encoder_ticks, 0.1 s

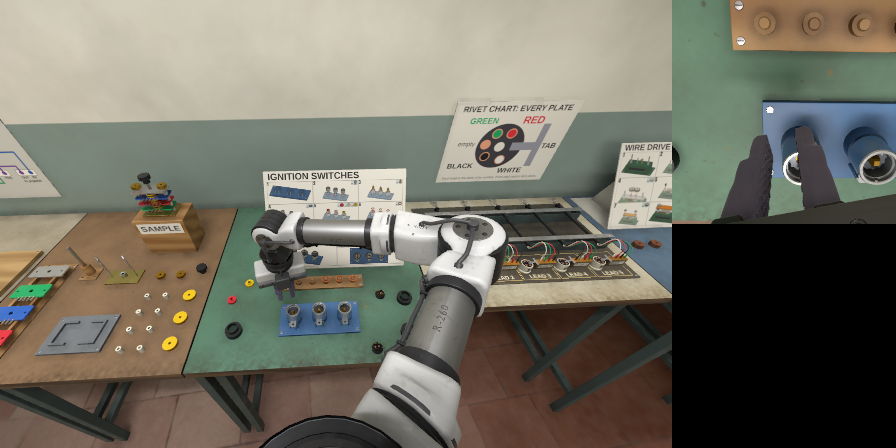R joints 43 93 -101 115 -92 79 -122, 670 105 78, 0 -1 -100, 25 -97 1, 19. Torso joints 680. Base. Camera 254 -4 679, 75 -4 -66, -5 -100 0
2534,3109,898,3357,1001,2945,658,19,680,0,0,2048

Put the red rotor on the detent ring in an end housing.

2433,3099,905,3293,1009,2948,632,19,680,0,0,2048
